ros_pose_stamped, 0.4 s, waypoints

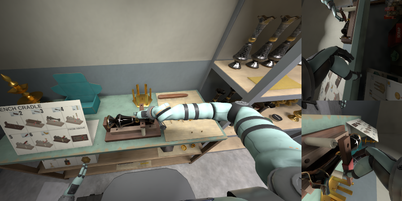R 453 3 961, 65 2 -76, -2 100 0, 28, tips 13 19 104, 18 60 105, 3 60 105. L 245 370 759, 84 22 -50, -53 59 -61, 44, tips 13 -10 104, 17 -67 105, 3 -67 105. Base. Head -6 44. Camera 97 -8 1462, 68 -8 -73, -11 -99 1
right_pose: {position: {x: 0.4534, y: 0.0026, z: 0.9606}, orientation: {x: -0.010, y: 0.938, z: 0.005, w: 0.346}}
right_gripper: {position: 0.0277}
right_thumb: {thumb_x: 0.0126, thumb_y: 0.0195, thumb_z: 0.1043}
right_index: {index_x: 0.0177, index_y: 0.0596, index_z: 0.1049}
right_middle: {middle_x: 0.0029, middle_y: 0.0598, middle_z: 0.1052}
left_pose: {position: {x: 0.2450, y: 0.3699, z: 0.7587}, orientation: {x: -0.433, y: 0.750, z: -0.130, w: 0.482}}
left_gripper: {position: 0.0442}
left_thumb: {thumb_x: 0.0129, thumb_y: -0.0105, thumb_z: 0.1043}
left_index: {index_x: 0.0175, index_y: -0.0671, index_z: 0.1054}
left_middle: {middle_x: 0.0033, middle_y: -0.0675, middle_z: 0.1050}
base: {forward: 0.0000, left: 0.0000, turn_left: 0.000}
head: {pan: -0.110, tilt: 0.774}

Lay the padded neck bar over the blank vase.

right_pose: {position: {x: 0.4534, y: 0.0026, z: 0.9366}, orientation: {x: -0.010, y: 0.938, z: 0.005, w: 0.346}}
right_gripper: {position: 0.0126}
right_thumb: {thumb_x: 0.0134, thumb_y: 0.0404, thumb_z: 0.0983}
right_index: {index_x: 0.0176, index_y: 0.0466, index_z: 0.1019}
right_middle: {middle_x: 0.0031, middle_y: 0.0528, middle_z: 0.1032}
left_pose: {position: {x: 0.2450, y: 0.3694, z: 0.7581}, orientation: {x: -0.433, y: 0.751, z: -0.133, w: 0.480}}
left_thumb: {thumb_x: 0.0121, thumb_y: -0.0096, thumb_z: 0.1042}
base: {forward: 0.0000, left: 0.0005, turn_left: 0.000}
